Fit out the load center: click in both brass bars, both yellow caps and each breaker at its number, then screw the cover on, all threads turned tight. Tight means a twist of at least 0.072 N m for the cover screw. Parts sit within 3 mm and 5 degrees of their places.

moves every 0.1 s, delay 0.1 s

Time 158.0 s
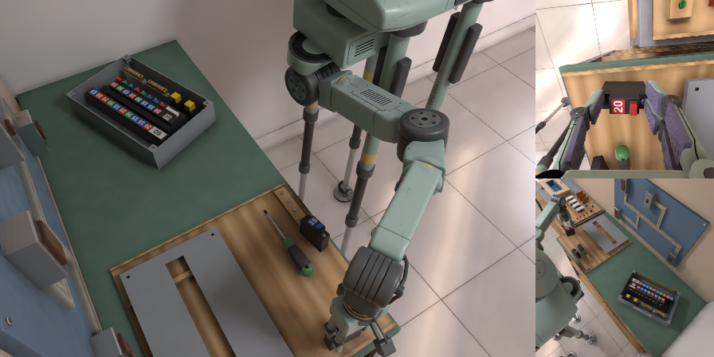C553 R535710319500600500410500457053e574664399

hold
hold
hold
hold
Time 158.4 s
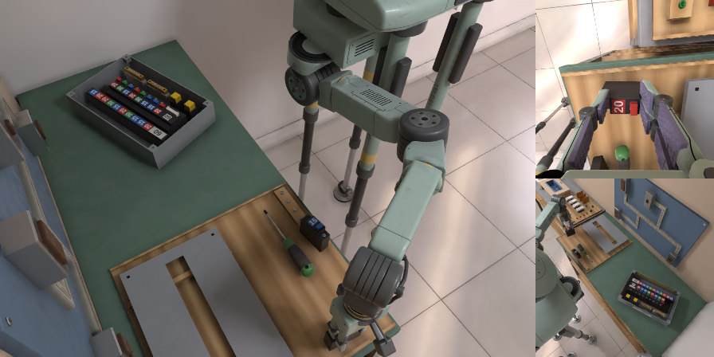C553 R535710319500600500410500457039e574664399

hold
R500499501
R499490502
R497478504500501500500
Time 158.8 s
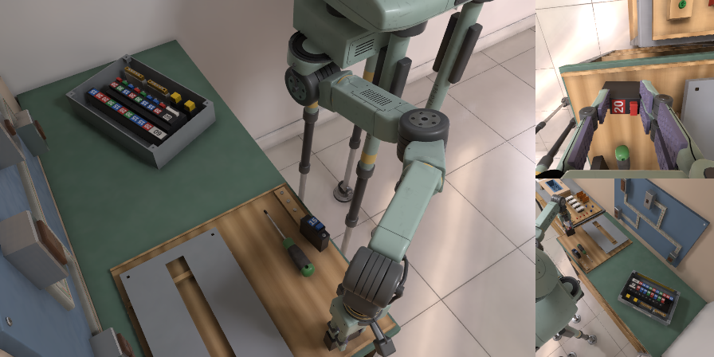C553 R535710319500600500410500457039e574664399

R490466512500505500500
R481460521500509500500
R473461531500513500500
R469469537501515500500
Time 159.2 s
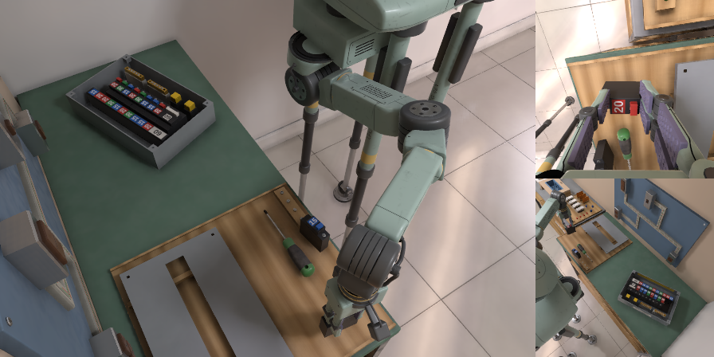C553 R531698324500600500407500463039e574658401

R466477541501517500500
R463482544501519500500
R463487544501519501500
R463490544501518501500
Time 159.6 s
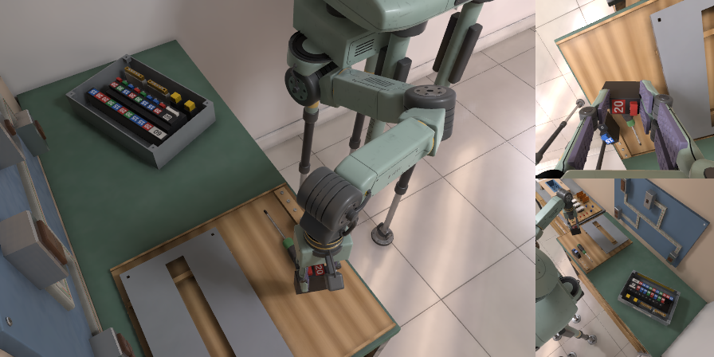C553 R518687340501600499401501486039e575652405

R462492545501519500500
R462494544501519500500e494505493
R461496545501519501500e491508489
R461498544501519501500
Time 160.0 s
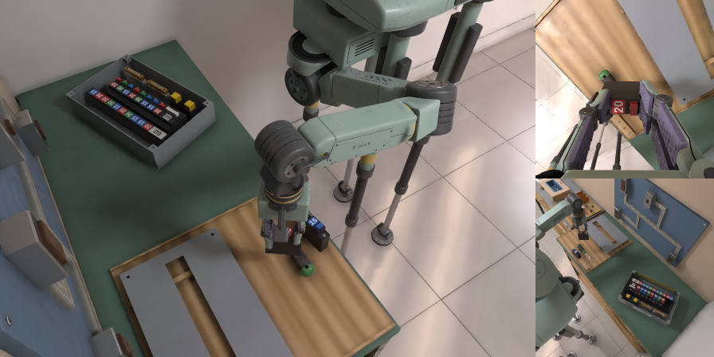C553 R500684361500600499401501516039e574651404

R460499546501519500500
R462500545501519500500
R461500545501519500500
R462499545500519501500
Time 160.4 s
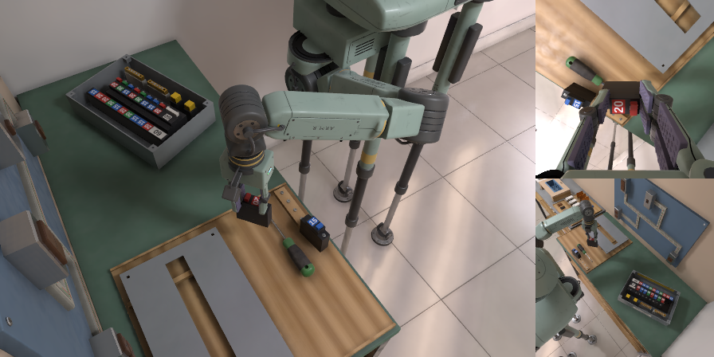C553 R486683377501600500408501539039e569650401

R461499546500519501500e471498486
R461500546501519501500e465503483
R461500544501519500500e461501484
R461500544501519500500
